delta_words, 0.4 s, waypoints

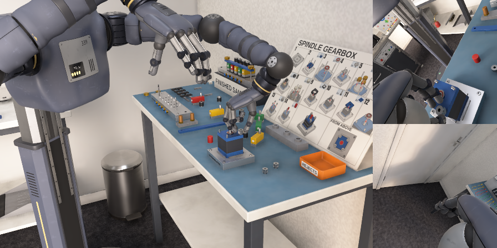R -25 192 729, 0 100 0, 87 0 -49, 96, tips 15 -12 123, 21 106 124, 4 106 125, -13 107 122, -28 104 102. L 138 464 1075, -1 100 -1, 98 1 -20, 17, tips 15 -31 124, 24 -63 126, 7 -63 126, -10 -41 66, -21 -39 59. Base. Camera 575, -2 38 92, 100 5 0

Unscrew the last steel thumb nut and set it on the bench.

R away 1 L right 1 down 2 cw 10 close 1t499500500i500500500r500500499l500500499 B500500500
